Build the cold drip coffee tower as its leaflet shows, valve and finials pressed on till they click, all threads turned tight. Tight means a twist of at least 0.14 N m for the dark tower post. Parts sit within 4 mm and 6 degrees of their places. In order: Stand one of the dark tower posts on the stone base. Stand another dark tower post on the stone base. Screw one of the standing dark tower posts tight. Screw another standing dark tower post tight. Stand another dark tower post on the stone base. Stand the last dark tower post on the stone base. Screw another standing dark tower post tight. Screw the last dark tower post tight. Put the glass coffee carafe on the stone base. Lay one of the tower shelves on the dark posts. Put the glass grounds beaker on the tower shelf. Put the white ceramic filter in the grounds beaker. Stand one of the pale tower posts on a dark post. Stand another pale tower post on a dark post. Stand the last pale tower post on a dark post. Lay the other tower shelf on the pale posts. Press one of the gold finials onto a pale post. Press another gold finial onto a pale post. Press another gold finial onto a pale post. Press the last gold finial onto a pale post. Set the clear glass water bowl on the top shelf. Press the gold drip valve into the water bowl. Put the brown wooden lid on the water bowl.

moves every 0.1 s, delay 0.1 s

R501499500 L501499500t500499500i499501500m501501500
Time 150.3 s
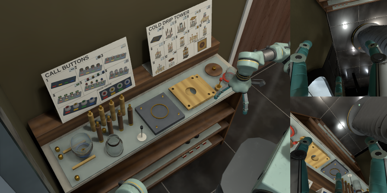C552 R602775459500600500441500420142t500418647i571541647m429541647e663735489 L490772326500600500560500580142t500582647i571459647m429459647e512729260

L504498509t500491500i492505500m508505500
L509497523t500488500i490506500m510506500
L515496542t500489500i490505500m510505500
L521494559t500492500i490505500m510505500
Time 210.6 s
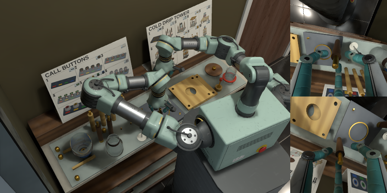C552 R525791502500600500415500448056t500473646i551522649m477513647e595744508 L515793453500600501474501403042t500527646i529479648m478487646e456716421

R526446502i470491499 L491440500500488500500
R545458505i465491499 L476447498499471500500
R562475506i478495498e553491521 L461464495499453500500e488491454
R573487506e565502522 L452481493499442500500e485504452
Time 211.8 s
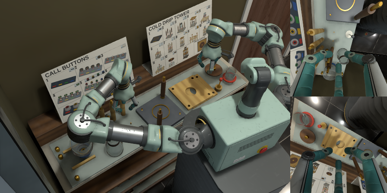C552 R581774507500600500415500447036t500474646i523513646m477513647e645735518 L476776449501600500598499478036t500526646i523487647m478487646e448717385

L451512493500440500500
L461518494500453500500
R501499499 L474518496500469501500
L487513498500483501500
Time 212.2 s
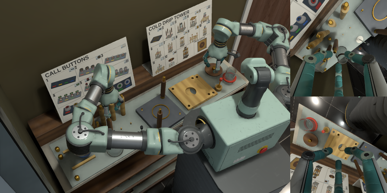C552 R586774508500600500415500447036t500474646i523513646m477513647e652735517 L461780447501600500592499540036t500526646i523487647m478487646e447723378

hold
hold
hold
hold
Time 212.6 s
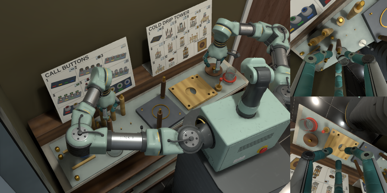C552 R586774507500600500415500447036t500474646i523513646m477513647e652735517 L459783447500600500587500549036t500526646i523487647m478487646e447725377

hold
hold
R501500500
R501501500
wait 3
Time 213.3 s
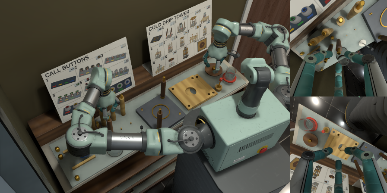C552 R586774508500600500415500447036t500474646i523513646m477513647e652735517 L459783447500600500587500549036t500526646i523487647m478487646e447725377

hold
L501507499
L501516500
L501524499e499505503
L501527500
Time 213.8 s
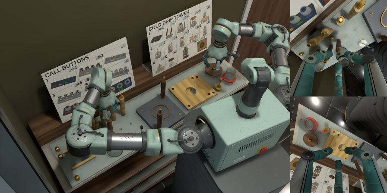C552 R586774508500600500415500447036t500474646i523513646m477513647e652735517 L459785447500600500587500549036t500526646i523487647m478487646e447725377

L501528499
L502528499
L502527499
L502525499
